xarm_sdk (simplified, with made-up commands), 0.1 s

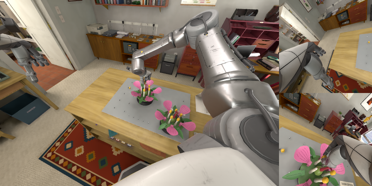R 650 -320 188, 1 -1 -100, 48 -87 1, 1, tips 17 39 134, 18 64 135, 7 49 67, -11 47 60. L 587 192 483, 0 0 -100, -100 0 0, 104, tips 9 10 133, 25 -112 135, 6 -113 135, -11 -113 131. Base. Head -25 47. Camera 129 -33 694, 62 -29 -73, -42 -91 0
right.set_servo_cartesian([649.6, -319.8, 187.8, 179.4, -0.3, 29.0])
right.set_gripper_position(8)
right.move_thumb(16.7, 39.4, 133.8)
right.move_index(17.5, 64.2, 135.2)
right.move_middle(6.8, 49.1, 67.4)
right.move_ring(-11.4, 46.9, 60.4)
left.set_servo_cartesian([587.3, 192.4, 482.8, 179.9, 0.1, -90.0])
left.set_gripper_position(850)
left.move_thumb(8.8, 9.9, 133.1)
left.move_index(24.9, -112.5, 134.8)
left.move_middle(6.5, -112.5, 135.3)
left.move_ring(-11.4, -113.3, 131.3)
base.move(0.0, 0.0, 0.0)
head.move(-24.8, 46.9)

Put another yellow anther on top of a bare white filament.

right.set_servo_cartesian([649.5, -320.2, 183.8, 179.4, -0.4, 29.0])
right.set_gripper_position(0)
right.move_thumb(21.7, 68.4, 120.8)
right.move_index(22.1, 35.2, 121.9)
right.move_middle(6.7, 48.6, 67.7)
right.move_ring(-11.4, 47.0, 60.4)
left.set_servo_cartesian([587.3, 192.3, 482.8, 179.9, 0.1, -90.0])
